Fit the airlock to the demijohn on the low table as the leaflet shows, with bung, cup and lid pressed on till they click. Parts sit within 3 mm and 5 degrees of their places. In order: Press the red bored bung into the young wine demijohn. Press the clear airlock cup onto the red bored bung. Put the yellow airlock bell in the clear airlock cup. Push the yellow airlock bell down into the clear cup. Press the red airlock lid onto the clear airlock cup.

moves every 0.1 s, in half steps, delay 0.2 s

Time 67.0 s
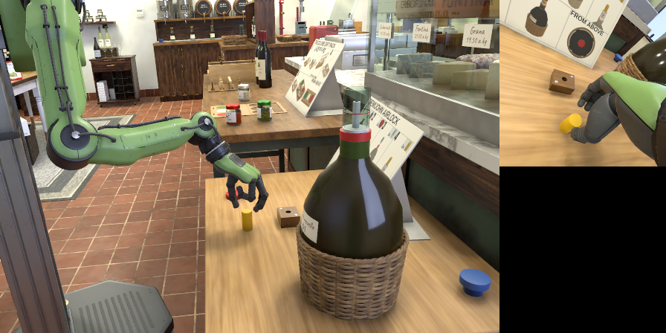C520 R497610474500600500595500469040t515519624i523574626m506574625r490541566e411555440

R500514500500496500500
R500510500
R500506500500498500500
hold
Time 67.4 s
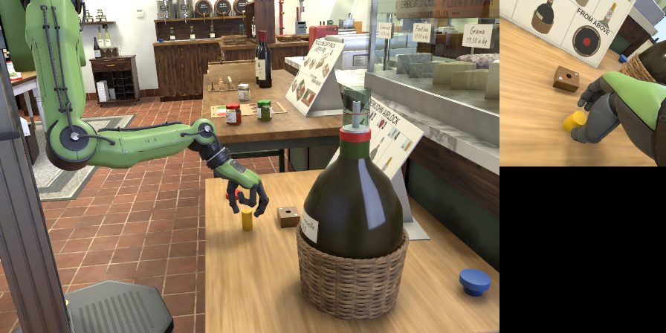C520 R497613474499600500596500472040t515519624i523574626m506574625r490541566e411556441

hold
Rt500504500i500495500m500496500
Rt500512500i500487500m500488500
Ri500487500m500488500
Rt500511500i500493500m500488500
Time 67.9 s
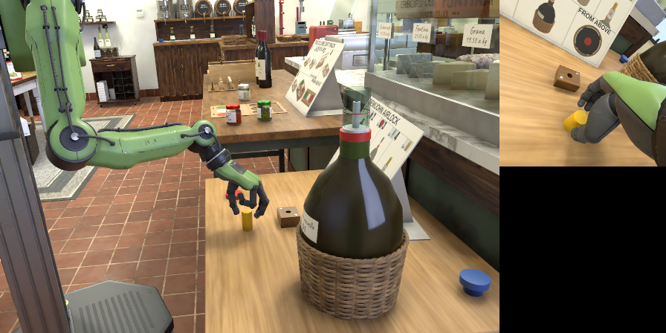C520 R497614474500600500596500473036t515521624i523572626m506572625r490541566e411556441

Rt501499500i500498499m500498500
Rt501506498i500495498r500500499
Rt501512496i499493498m499497497r500500497
Rt501517495i499492498m499495497
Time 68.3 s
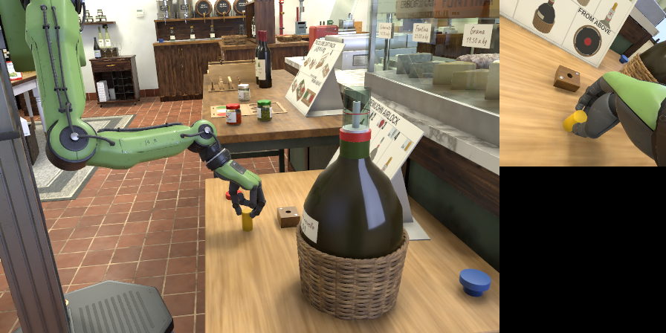C520 R497614474500600500596500473022t515526625i524564626m507563626r490541566e411556441

Rt501515496m500494497r500500497
Ri498491497r500500497
hold
Rr500500497
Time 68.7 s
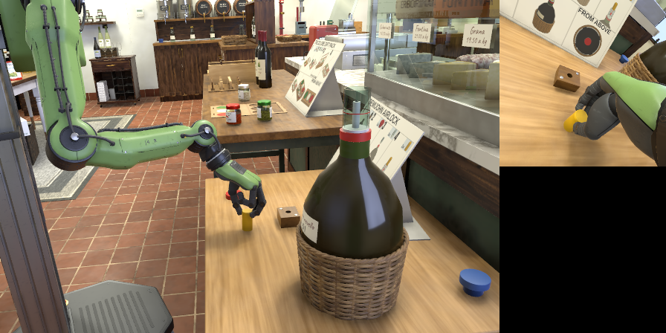C520 R497614474500600500596500473019t515529624i524563626m506563625r490541563e411556441

hold
R500496500r500501497
R500472500500508500500
R504446498500516498500
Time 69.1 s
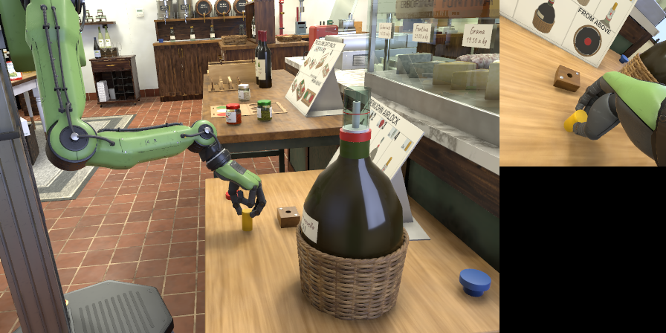C520 R497614474500600500596500473019t515529624i524563626m506563625r490541559e411556441

R517420492498524496500i499491498r500501498
R529408485494528497500
R542402478491528495500
R551404471489528493500
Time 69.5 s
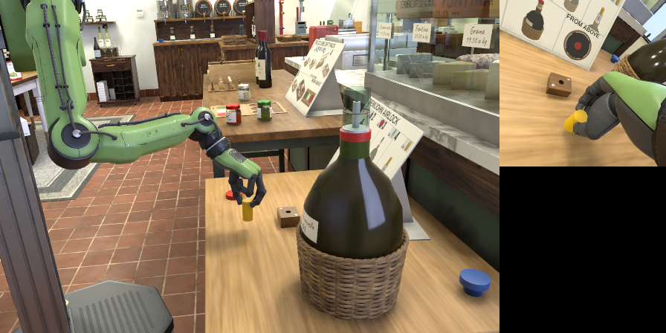C520 R499601473501600499592498461019t515529624i524563626m506563625r490542557e417553439

R559406466489526493500
R563408463489524493500
R564410459491524495500
R564412457491524495500
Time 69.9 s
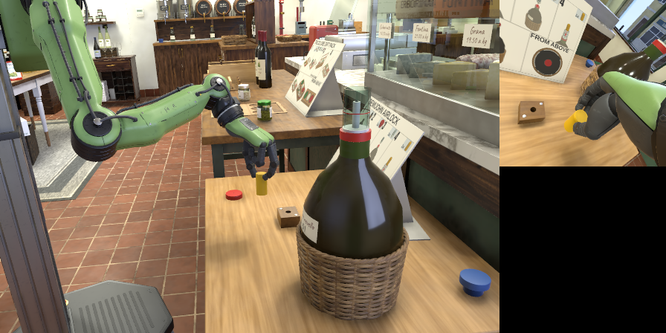C520 R510582466505600491582491444019t515529624i524563626m507563625r490542556e431548440

R562410456494522497500
R558410454494520497500
R555408452496520498500
R551408451498520498500
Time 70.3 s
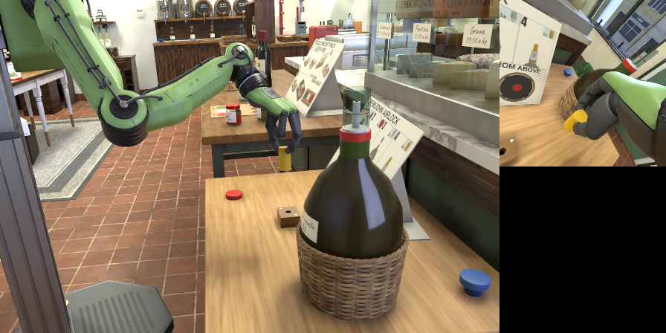C520 R524563457506599486572486432019t515529624i524563626m507563625r490542556e445540442

R547406449502520500500
R543404445504520502500
R539402444506520503500
R532404440508518503500
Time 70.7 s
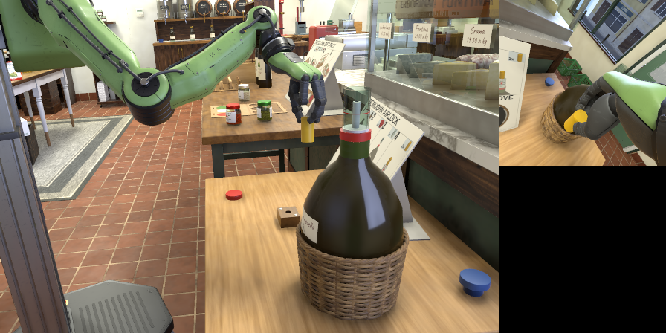C520 R534544447503599485561486422019t515529624i524563626m507563625r490542556e458529445

R526404439513516505500
R520404436515514507500
R515406428519510506500
R508416421519508504500
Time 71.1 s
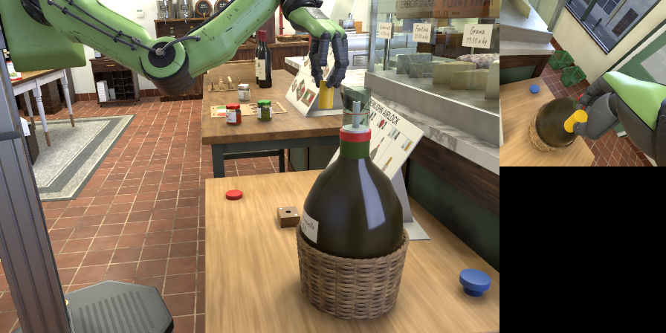C520 R540524435498600493551495414019t515529624i524563626m507563625r490542556e468513446

R505442413512508501500
R503468407504508496500
R502492419495506494500
R502502441489506493500
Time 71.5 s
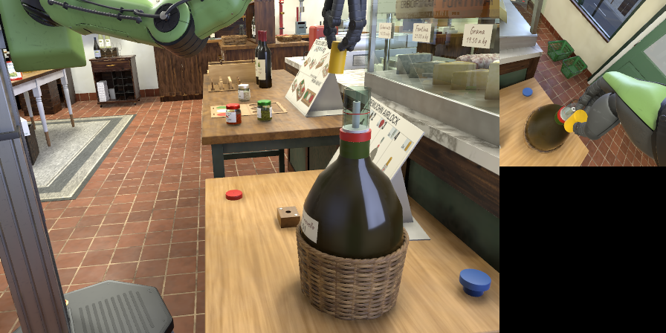C520 R542509416497600505545506411019t515529624i524563626m507563625r490542556e470499443

R503504470
hold
R500500500
hold
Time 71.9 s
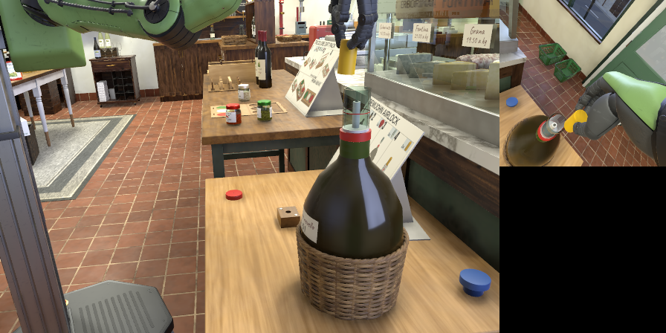C520 R542509407499600501543501410019t515529624i524563626m507563625r490542556e469498440

R500502502
R509510505500502496500
R517520510499504492500
R519530512499508492500
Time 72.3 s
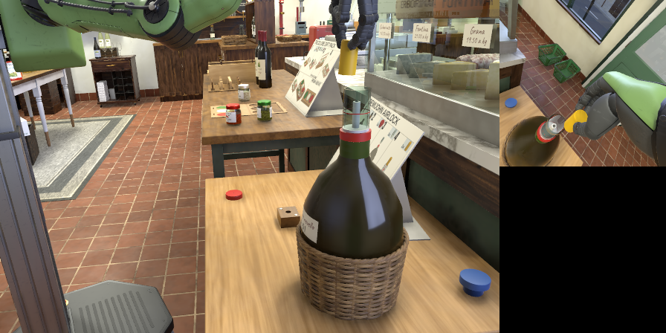C520 R542510407500600500542500409019t515529624i524563626m507563625r490542556e469499440

R517536512499508492500
R511536507500508496500
R504534504500508498500
R500530500500508500500
